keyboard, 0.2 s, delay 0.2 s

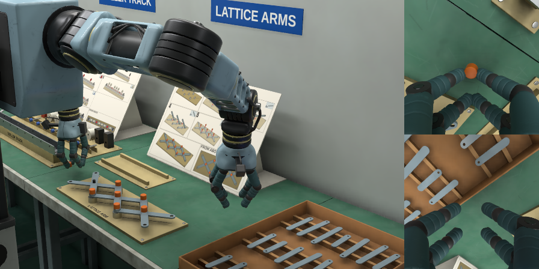R 73 530 1141, -1 99 14, -100 0 -7, 24, tips 18 -20 131, 19 20 131, -19 20 131, -19 -20 131. L -366 620 1568, 6 100 -2, 31 0 95, 10, tips 19 12 131, 19 -14 131, -19 -5 130, -19 7 130. Base. Camera 662, 0 32 95, 100 -1 0

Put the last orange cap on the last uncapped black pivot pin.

L> d24 r7 s33 q2 x10 thumb 0 1 1 index 0 -2 1 middle 0 -2 2 ring 0 2 1
